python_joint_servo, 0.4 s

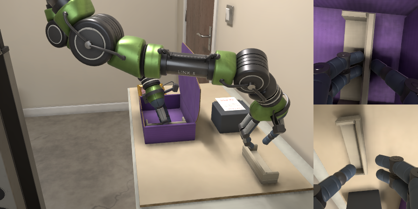R joints 15 30 56 27 -51 161, 693 -313 977, 1 26 -97, -100 3 0, 27, tips 0 -23 146, 12 22 147, -12 22 147. L joints -33 2 83 28 -52 106, 479 -56 908, 32 4 -95, 2 -100 -3, 9, tips 0 15 146, 12 -11 146, -12 -11 147. Torso joints 821. Base. Camera 357 -931 1389, 9 90 -42, 99 -11 -2
right.servo_j([0.268, 0.517, 0.983, 0.463, -0.891, 2.814])
right.gripper.move(0.027)
right.move_thumb(0.000, -0.023, 0.146)
right.move_index(0.012, 0.022, 0.147)
right.move_middle(-0.012, 0.022, 0.147)
left.servo_j([-0.582, 0.035, 1.449, 0.495, -0.910, 1.854])
left.gripper.move(0.009)
left.move_thumb(0.000, 0.015, 0.146)
left.move_index(0.012, -0.011, 0.146)
left.move_middle(-0.012, -0.011, 0.147)
torso.move(0.821)
base.move(0.000, 0.000, 0.000)

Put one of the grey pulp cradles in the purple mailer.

right.servo_j([0.268, 0.518, 0.982, 0.463, -0.890, 2.814])
left.servo_j([-0.580, 0.035, 1.445, 0.498, -0.906, 1.849])
left.gripper.move(0.020)
left.move_thumb(0.000, 0.019, 0.146)
left.move_index(0.012, -0.016, 0.146)
left.move_middle(-0.012, -0.019, 0.146)
